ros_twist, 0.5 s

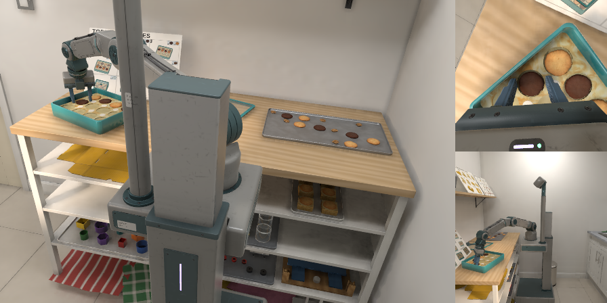R 463 655 47, 22 16 -96, 59 -81 0, 54. Base. Camera -745 -189 630, 85 16 -50, 22 -97 6

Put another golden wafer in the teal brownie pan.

twist: {linear: {x: 0.005, y: -0.067, z: 0.101}, angular: {x: 0.00, y: 0.00, z: 0.00}}
gripper: {position: 0.054}
cmd_vel: {linear: {x: 0.000, y: 0.000}, angular: {z: 0.000}}
